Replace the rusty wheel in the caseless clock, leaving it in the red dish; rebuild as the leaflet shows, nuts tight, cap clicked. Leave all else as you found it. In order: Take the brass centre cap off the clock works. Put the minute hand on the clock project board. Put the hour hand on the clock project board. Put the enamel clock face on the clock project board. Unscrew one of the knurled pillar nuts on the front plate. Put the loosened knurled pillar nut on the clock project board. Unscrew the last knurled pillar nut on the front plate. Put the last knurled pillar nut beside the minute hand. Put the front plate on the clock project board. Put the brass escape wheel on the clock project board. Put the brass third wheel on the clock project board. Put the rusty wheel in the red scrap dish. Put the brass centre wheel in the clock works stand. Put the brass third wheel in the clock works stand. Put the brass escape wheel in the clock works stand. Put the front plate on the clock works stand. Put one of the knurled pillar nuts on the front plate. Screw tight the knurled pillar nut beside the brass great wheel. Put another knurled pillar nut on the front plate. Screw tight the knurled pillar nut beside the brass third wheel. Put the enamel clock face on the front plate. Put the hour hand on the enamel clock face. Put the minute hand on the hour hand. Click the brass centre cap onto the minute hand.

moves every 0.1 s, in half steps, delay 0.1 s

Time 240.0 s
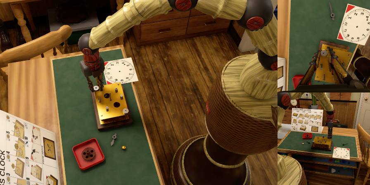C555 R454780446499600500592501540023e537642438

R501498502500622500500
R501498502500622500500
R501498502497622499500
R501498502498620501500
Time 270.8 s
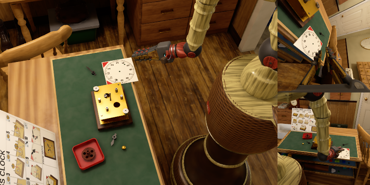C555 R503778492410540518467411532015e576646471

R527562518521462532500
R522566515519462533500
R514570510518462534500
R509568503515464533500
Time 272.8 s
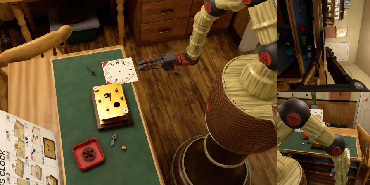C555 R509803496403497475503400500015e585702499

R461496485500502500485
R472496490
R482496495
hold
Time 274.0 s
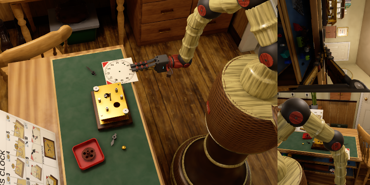C555 R499803493403498476502400500003e578701495

R502428499
R503412498
R502410496
R502410496
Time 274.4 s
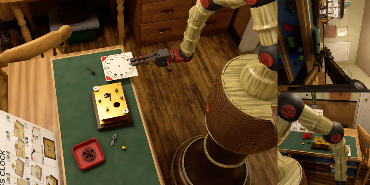C555 R499790494403499477501400500002e579688494

R500414493
R498424482
R496438464
R494456444
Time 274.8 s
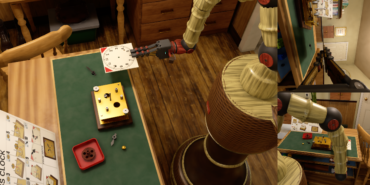C555 R499773492403499477501400500002e581671490

R492470426
R490482413
R490488406
R489492404
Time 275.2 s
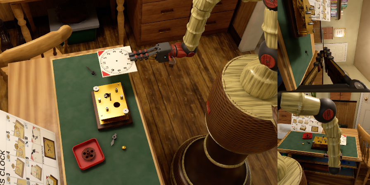C555 R497767478403498477502400500002e577664481

R491492403e469498442
R489490404e468498437
R491490403e468500433
R489490404499498503500e468500430
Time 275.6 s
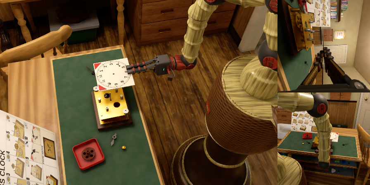C555 R494766458403498477502400500002e570662468

R491494410
R495502434501498502500
R497510463
R501512487
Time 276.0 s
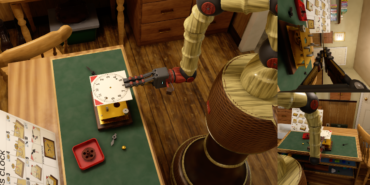C555 R492765440403498477502400500002e565662454

R502510499
R501506502
R503504501
hold
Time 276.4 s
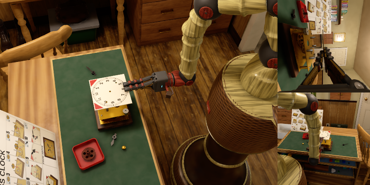C555 R491768438403498476503400500002e563665453

R503498501499500503500
hold
R502496499
hold
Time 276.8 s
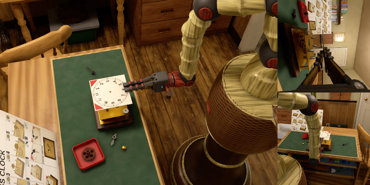C555 R492769438403497476503400500002e563666454

hold
hold
R503496501
hold
R504496502
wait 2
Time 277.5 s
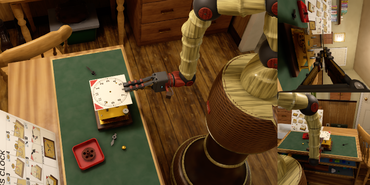C555 R492769438403497476503400500002e563666454

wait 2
R500496500498500501500
R498496501
R500498500
R502500499
R502504499
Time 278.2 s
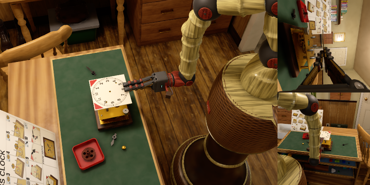C555 R491769439403497476503400500002e563666454

R502506499
R503508501
R503506501
R503506501
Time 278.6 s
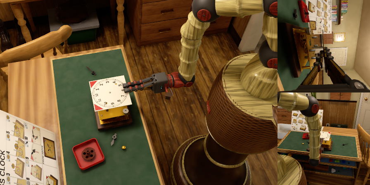C555 R491771438403497476503400500002e562668454

R502506499
R502508499
R502506499
R503506501
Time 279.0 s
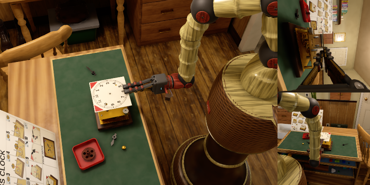C555 R491773438403497476503400500002e561671454

R503506501
R503508501
R502506499
R502506499
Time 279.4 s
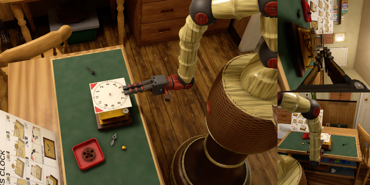C555 R491776439403497476503400500002e561673455

R502506499
R503506501
R503506501
R503506501
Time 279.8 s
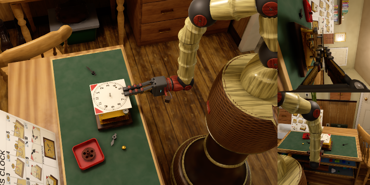C555 R491778438403497476503400500002e560675455

R502506499
hold
R503496501
hold
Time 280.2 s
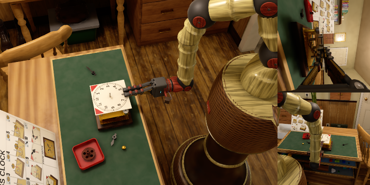C555 R491779439403497476503400500002e560677455

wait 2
R502496499
hold
R502496499500500500510
R503496501500500500509
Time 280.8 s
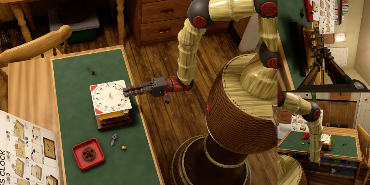C555 R491779438403497476503400500002e560676455

hold
hold
hold
R502498499
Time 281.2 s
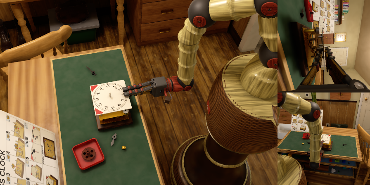C555 R491779439403497476503400500013e560676455

hold
hold
R524498503
R544496509
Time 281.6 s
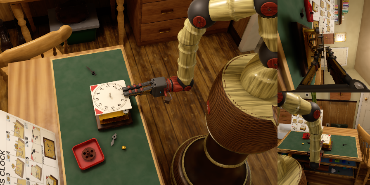C555 R491779439403497476503400500015e560676455

R554492512501502497500
R544484512499504491515
R526474502496510479500
R508460494494516466500
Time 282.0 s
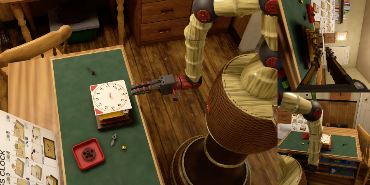C555 R501778441402502478497400501015e564673459

R496450483493520457500
R493448476492522455500
R489454469489522454500
R486460464486522454500
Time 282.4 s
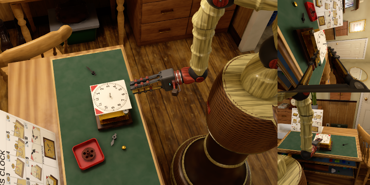C555 R500769438405531491468406509030e568646445

R479466457486522454500
R476470449488518453500
R470476441487510451500
R467482436486504449500
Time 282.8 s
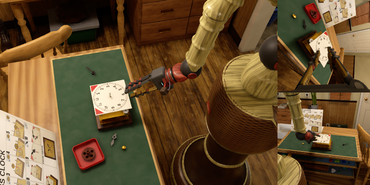C555 R495763428420561500441423523030e576622429

R465490432489502447500
R464496431491500446500
R463504429494500447500
R462510432496502447500
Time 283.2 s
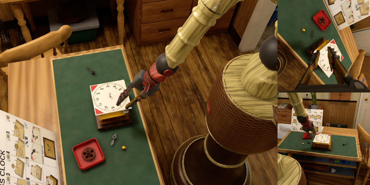C555 R487762413449586495417452529030e577612423

R464516431499506448500
R468522430502506448500
R475530444503506455500
R480538458503506462500
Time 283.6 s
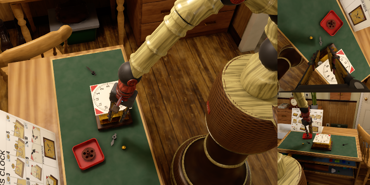C555 R479768398484599497407486533030e562618415

R490552478502504477500
R497562492501502490500
R504570499
R503570501
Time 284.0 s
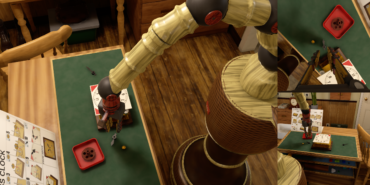C555 R477780394500600500406500535030e548630410

R501564502
R501552502
R501530502
hold
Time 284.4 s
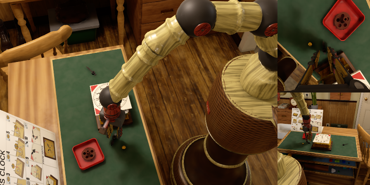C555 R477793394500600500406500535030e542639408

hold
hold
hold
hold
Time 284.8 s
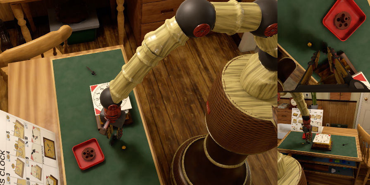C555 R477794394499600500406500535030e542640408

hold
R501496504
hold
hold
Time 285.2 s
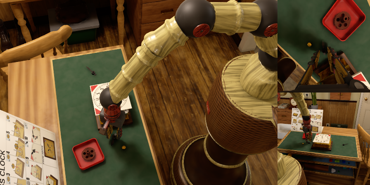C555 R477794394499600500406500535030e541640408

R503496501
hold
R501504502500496500500
R501518502500488500500
R502524503500486500482
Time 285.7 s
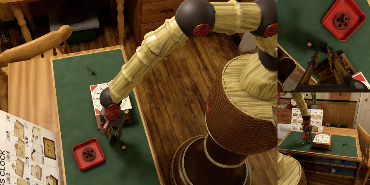C555 R477794394499600500406500534030e541641408

R502520503
R499508503
R501500502
hold
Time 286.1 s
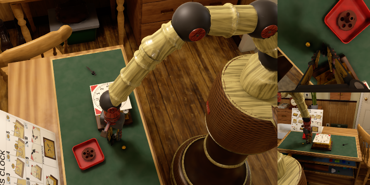C555 R477799394500600500404500528026e539644408

hold
hold
hold
R501496502500498500495
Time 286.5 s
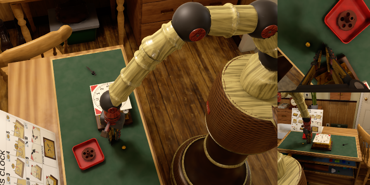C555 R477799394499600500404500528016e539644408

hold
hold
hold
hold
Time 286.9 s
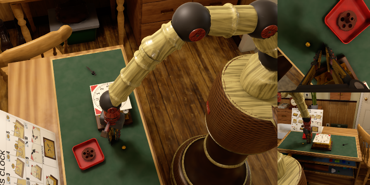C555 R477799394500600500404500527015e539644408

R504496502
hold
R504496502
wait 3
R502472503
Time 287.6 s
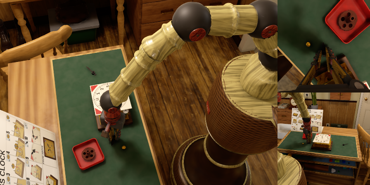C555 R477799394500600500404500527015e539644408

R503446505
R501418512498502501500
R503408519500504500500
R498398530500504500500
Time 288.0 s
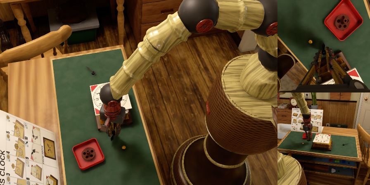C555 R477787395499600499404499528015e543637409

R498402540501504497500
R493420562501504497500
R490440583501504497500
R489456599499506498500
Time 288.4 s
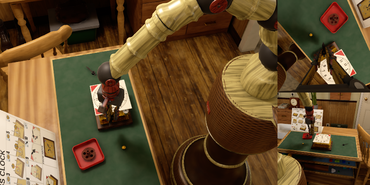C555 R475769405499600499405499531015e551625415

R488462601500506500500
R490472600
R491482592503504501500
R494496564
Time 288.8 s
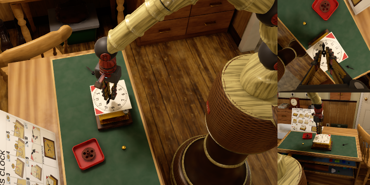C555 R472762426499600499406500534015e552622426

R499508532
R501512509
R503510501
hold
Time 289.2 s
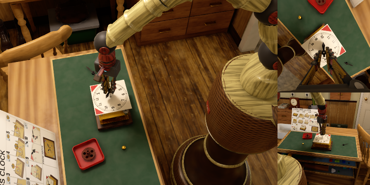C555 R471764433499600500406499535015e551623430

hold
hold
hold
R501498502
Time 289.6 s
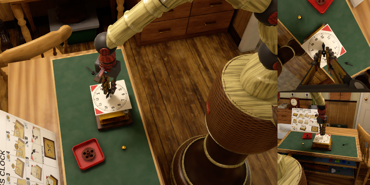C555 R472765433499600500406499535015e551623430

hold
hold
hold
hold
R503498501500502500500
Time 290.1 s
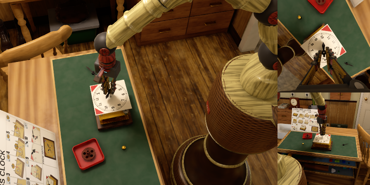C555 R471765433499600500406499535015e551624430

R501502502500504500500
R501506502
R501508502
R503508501
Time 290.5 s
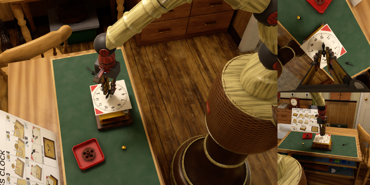C555 R471766433499600500407499537015e550624430

R503508501
R503508501
R501506502
R501506502
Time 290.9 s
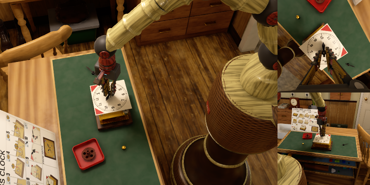C555 R471768432499600500407499537015e549626430

R501506502
R501508502
R501506502
R501506502
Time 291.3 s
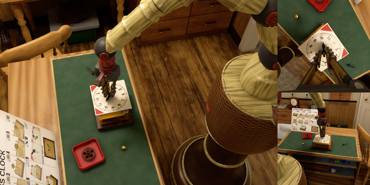C555 R471771432499600500407500537015e548627430

R501506502
R501508502
R501508502
R501508502
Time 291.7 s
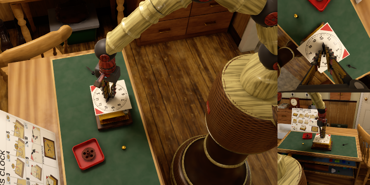C555 R471773432499600500407500537015e547628430

R501506502
hold
hold
R501496502
hold
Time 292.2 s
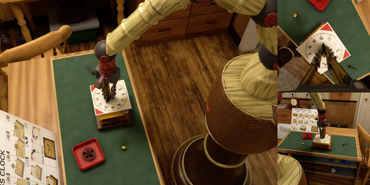C555 R471774432499600500407500537015e546629430

hold
hold
R503496501
hold
hold
hold
R502496503500500500514
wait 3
